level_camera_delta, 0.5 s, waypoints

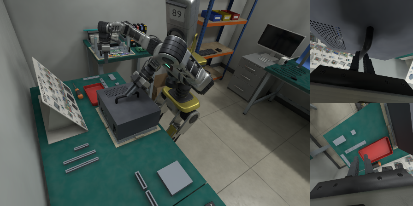R -246 557 1032, 0 100 0, 30 0 -96, 16. L -69 586 745, -59 71 -38, 54 0 -84, 13. Base. Camera 777, 8 64 76, 99 -13 0

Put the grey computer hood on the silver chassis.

R500500500 L500505499500500500487 B500500500
